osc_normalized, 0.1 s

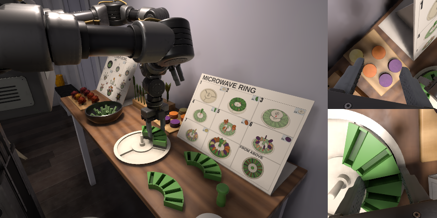R 469 -16 46, 0 0 -100, 98 22 0, 56. L 638 81 221, 24 -24 -94, -71 -71 0, 59. Base. Camera 206 -695 497, 37 83 -43, 91 -42 -4

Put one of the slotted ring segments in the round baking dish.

[-0.002, -0.001, -0.030, 0.000, 0.000, 0.000, 0.15, 0.000, 0.000, 0.000, 0.000, 0.000, 0.000, -0.08, 0.000, 0.000, 0.000]
